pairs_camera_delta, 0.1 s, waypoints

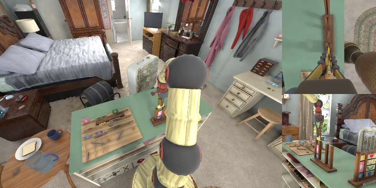R 171 87 914, 8 69 72, 40 64 -66, 3. Base. Camera 950, 0 -72 -69

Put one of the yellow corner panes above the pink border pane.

position x=+2 y=+1 z=+3 rotation rx=-1.2 ry=-2.3 rz=+1.7 grip=-3 | base forward=+1 left=+0 turn_left=+0.0
